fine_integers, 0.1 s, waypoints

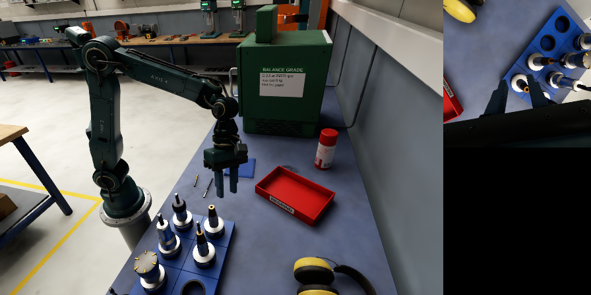R 269 -279 222, -21 -28 -94, -96 -11 24, 34. Camera 76 -667 662, 36 74 -57, 87 -48 -7
26860,-27878,22185,21066,-18231,431,3397

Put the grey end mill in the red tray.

24859,-27576,20633,18651,-19243,1267,3397
